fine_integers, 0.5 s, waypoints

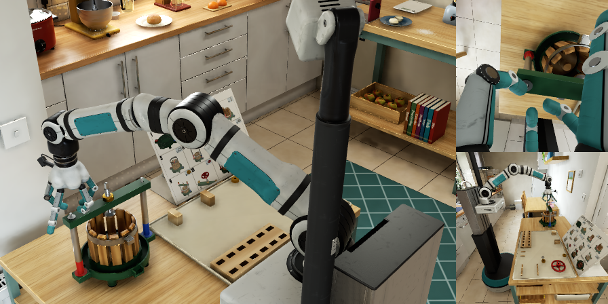R 721 217 274, 0 0 -100, -70 -72 0, 32, tips 0 -24 133, 110 -36 131, 14 19 132, -14 19 132, -113 -37 129. Base. Camera -493 864 1251, 60 -61 -52, -72 -70 0
72073,21724,27428,29083,-11798,-35,3182,0,-2406,13257,11036,-3606,13143,1396,1942,13211,-1410,1912,13244,-11291,-3664,12903,0,0,0

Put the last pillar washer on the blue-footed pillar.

69766,8319,32428,28043,-14216,-67,3191,0,-2404,13258,11316,-3680,12852,1412,1949,13206,-1447,1897,13247,-11294,-3643,12912,41,-2,-5
